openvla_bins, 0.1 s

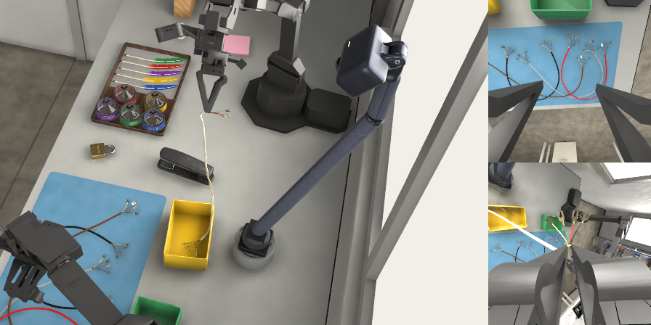R -70 -105 1244, -17 98 13, 14 15 -98, 5. L -373 229 1274, -5 59 80, -31 76 -58, 66. Camera 2220, 8 -58 -81

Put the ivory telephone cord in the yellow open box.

126 138 128 128 122 123 0 128 128 128 128 128 128 255
